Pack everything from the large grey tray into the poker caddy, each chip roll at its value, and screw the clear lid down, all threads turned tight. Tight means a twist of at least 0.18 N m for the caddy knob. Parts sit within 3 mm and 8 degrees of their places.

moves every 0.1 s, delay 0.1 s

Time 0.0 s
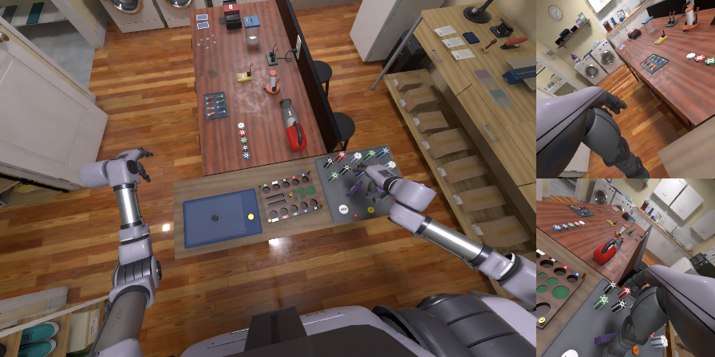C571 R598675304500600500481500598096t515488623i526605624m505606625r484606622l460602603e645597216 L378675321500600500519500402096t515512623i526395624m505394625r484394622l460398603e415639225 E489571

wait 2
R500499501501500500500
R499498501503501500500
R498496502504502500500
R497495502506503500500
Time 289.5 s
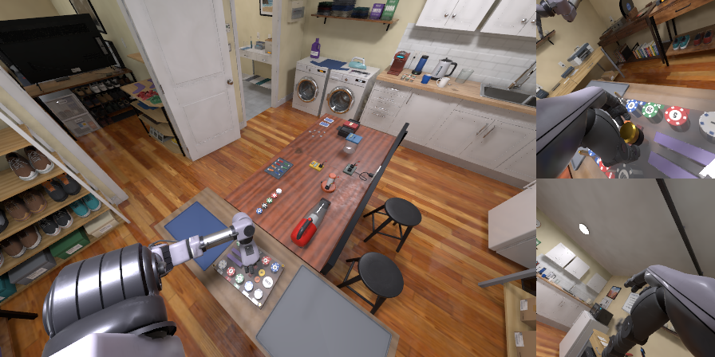C549 R564642199576547545541412524096t515488623i526605624m505606625r484606622l460602603e479624103 L475720317499600500455500589044t515483625i523423626m505424625r489460565l473463559e404642297 E559548

L500500499500447499500
L500500500501447499500
L500500500501448499500
L501499499501448499500
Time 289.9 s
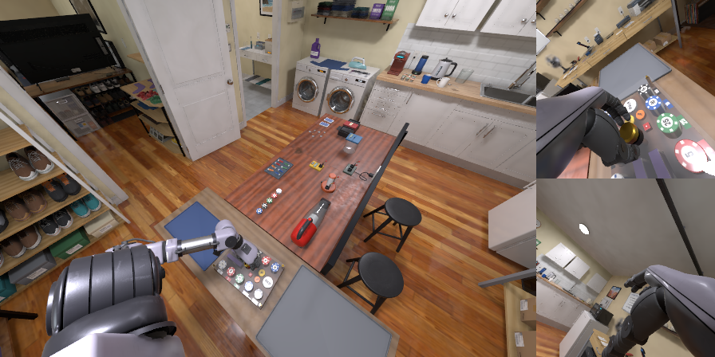C549 R564643199576547545541412524096t515488623i526605624m505606625r484606622l460602603e479624103 L475720318499600500406499535043t515482624i523424626m505424625r489460566l473463559e391636289 E559548

L501499499501448499500
L501500499501446499500
L500500499501447499500
L500500499502448499500
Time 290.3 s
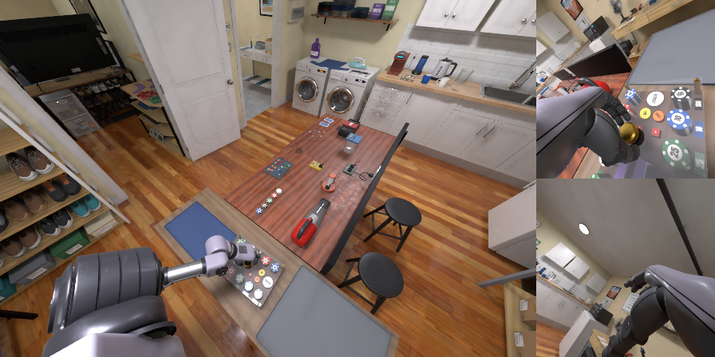C549 R564642199576547545541412524096t515488623i526605624m505606625r484606622l460602603e479624103 L475720317499600498407499463043t515482624i523424626m505424625r489460566l473463559e392641265 E559548

L501500500502448500500
L501500500501447500500
L501499501501447501500
L500499500501447501500
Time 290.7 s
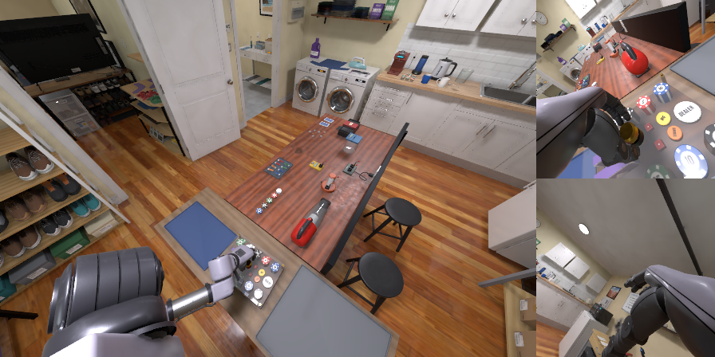C549 R564642199576547545541412524096t515488623i526605624m505606625r484606622l460602603e479624104 L475720318501600499456499410043t515482624i523424626m505424625r489460566l473463559e405647247 E559548

L501500500501449501500
L500500500501454501500
L500499500501462501500
L500499500501477501500
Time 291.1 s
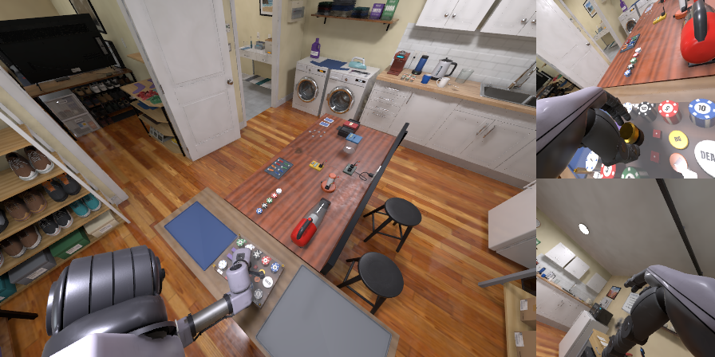C549 R564642199576547545541412524096t515488623i526605624m505606625r484606622l460602603e479624104 L475720318501600499522499402043t515482624i523424626m505424625r489460566l473463559e420652242 E559548

hold
hold
hold
Lt500496500i499506500m500504500
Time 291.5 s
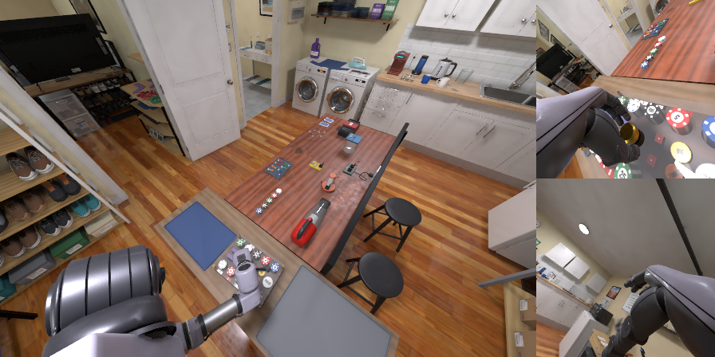C549 R564642199576547545541412524096t515488623i526605624m505606625r484606622l460602603e479624103 L475720318500600500535500406043t515482624i523424626m505424625r489460566l473463559e423653243 E559548

Lt500495500i499507499m500505500
Lt500495500i499507499m500505500
Lt500495500i499506500m500505500
Lt500495500m500505500
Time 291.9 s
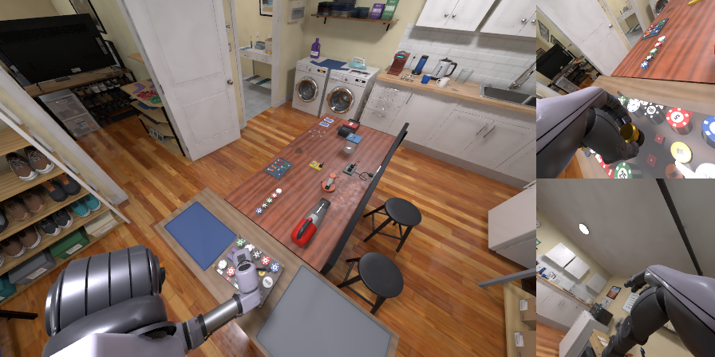C549 R564642199576547545541412524096t515488623i526605624m505606625r484606622l460602603e479624103 L475720318500600500535500406031t515477625i522432625m505430625r489460566l473463559e423653243 E559548

Lt500495500i500499500m500505500
Lt500501500m500505500
Lt500496499i500505499m500502499
Lt501489498i499509499m500504498r500500498l500499499
Lt501488497r500500497l500500497
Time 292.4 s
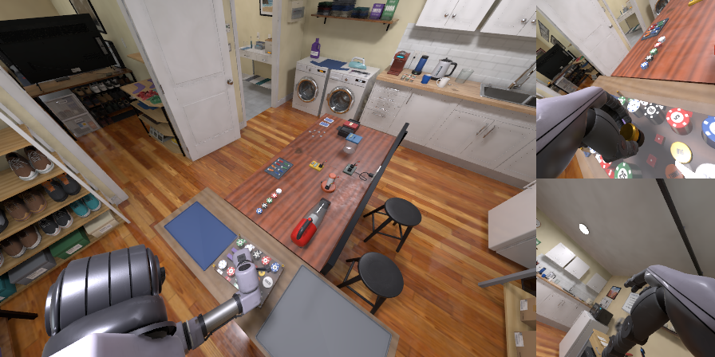C549 R564643199576547545541412524096t515488623i526605624m505606625r484606622l460602603e479624103 L475720318500600500535500406028t515476625i522433626m505434626r489460566l473463559e423653243 E559548

L500501499500508500500t501487497m500505498
L500501499500522500500t501486497i499508498r500500497l500500498
L500501500500537500500m500506498r500500497l500500498
L500500500500546500500t501485496i499509497l500500498
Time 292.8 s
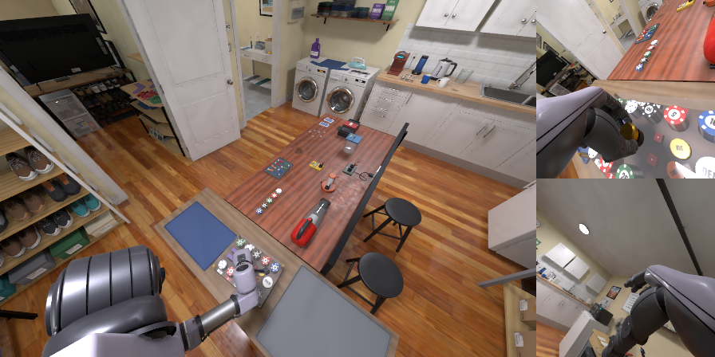C549 R564642199576547545541412524096t515488623i526605624m505606625r484606622l460602603e479624103 L475720318500600500507500400026t515475624i522434626m505434625r489460561l473462556e416651242 E559548

L500500500500550500500t501484495i499510497m500507497r500500497l500500498
L499500500499552499500t501482495m500508497l500499498
L499500500499553499500r500499497l500499498
L499500500500552499500l500499498
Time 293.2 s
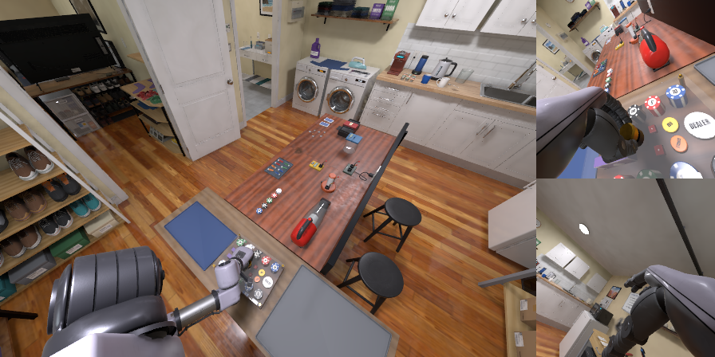C549 R564642199576547545541412524096t515488623i526605624m505606625r484606622l460602603e479624103 L475720318500600500448500415025t515474624i522435626m505434625r489460559l473462553e400645251 E559548

L500500500500553500500l500499498
L500500500500552500500r500499499
L500500501499552500500
L500500501499552500500
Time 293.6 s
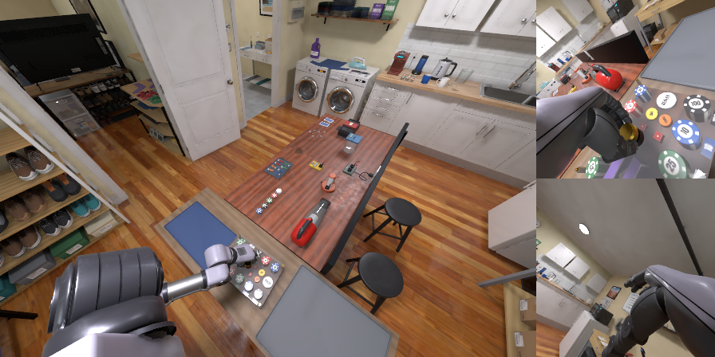C549 R564643199576547545541412524096t515488623i526605624m505606625r484606622l460602603e479624103 L475720317499600501404500472025t515474624i522435626m505434625r488458557l472461551e390639273 E559548

L500500501499553500500
L500500500499552500500
L500500501498553500500
L500500501498554500500
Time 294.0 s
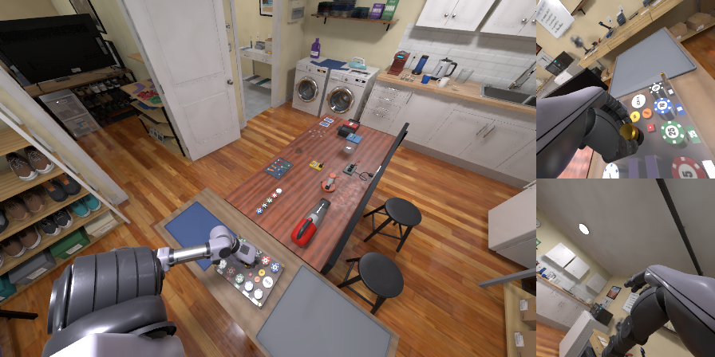C549 R564643199576547545541412524096t515488623i526605624m505606625r484606622l460602603e479624103 L475720317500600501410499543025t515474624i522435626m505435625r488458556l472461551e394637293 E559548

L500500501499554500500
L500500500499553500500
L500500500499549501500
L501500500499542501500
